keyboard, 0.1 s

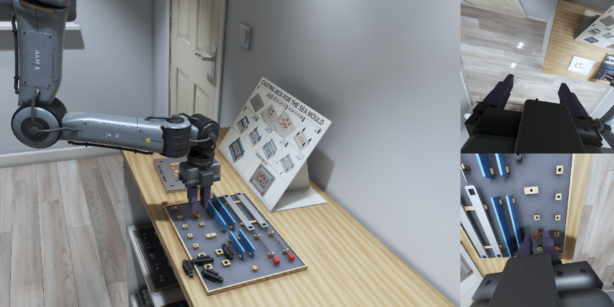R -37 610 929, 0 100 0, -87 0 -50, 24. L -208 110 1576, 0 100 0, 40 0 -92, 94. Base. Camera 665, 3 44 90, 100 -8 0

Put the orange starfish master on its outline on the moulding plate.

R> f5 z8
